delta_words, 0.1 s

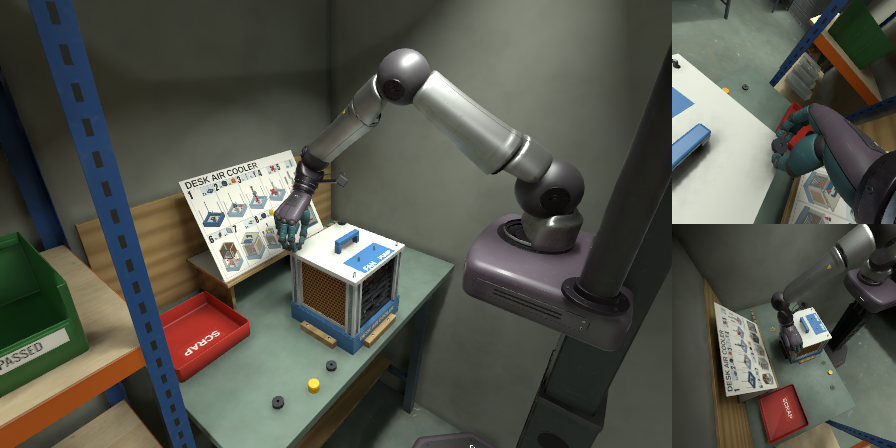R -101 483 828, 0 100 0, -53 0 -85, 26, tips 15 26 124, 23 66 126, 6 67 125, -10 40 66, -21 39 60. Base. Camera 735, 0 46 89, 100 -1 0

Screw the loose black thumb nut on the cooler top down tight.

R down 1 near 1 cw 3 tipright 1 close 6t500503500i500499500m500495500r500500500l500500500
